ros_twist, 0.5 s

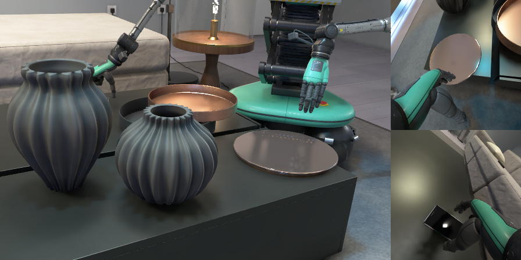R 423 -690 299, -2 -1 -100, 40 -92 0, 83, tips 15 -3 124, 24 94 126, 6 97 125, -10 40 66, -21 39 60. L 429 59 385, -30 -5 -95, -95 9 30, 96, tips 15 13 123, 21 -105 124, 4 -107 125, -12 -107 122, -28 -101 104. Camera 1879 27 810, -90 -21 -37, -25 97 5

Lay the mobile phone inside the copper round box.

right_twist: {linear: {x: 0.001, y: 0.000, z: -0.041}, angular: {x: -0.02, y: 0.04, z: -0.03}}
right_gripper: {position: 0.077}
right_thumb: {thumb_x: 0.001, thumb_y: 0.006, thumb_z: 0.001}
right_index: {index_x: 0.000, index_y: 0.000, index_z: 0.000}
right_middle: {middle_x: 0.000, middle_y: -0.001, middle_z: 0.000}
right_ring: {ring_x: 0.000, ring_y: 0.000, ring_z: 0.002}
right_little: {little_x: -0.001, little_y: 0.000, little_z: -0.002}
left_twist: {linear: {x: 0.000, y: 0.000, z: 0.000}, angular: {x: 0.00, y: 0.00, z: 0.00}}
left_gripper: {position: 0.096}
left_thumb: {thumb_x: 0.000, thumb_y: 0.000, thumb_z: 0.000}
left_index: {index_x: 0.000, index_y: 0.000, index_z: 0.000}
left_middle: {middle_x: 0.000, middle_y: 0.000, middle_z: 0.000}
left_ring: {ring_x: 0.000, ring_y: 0.000, ring_z: 0.000}
left_little: {little_x: 0.000, little_y: 0.000, little_z: 0.000}
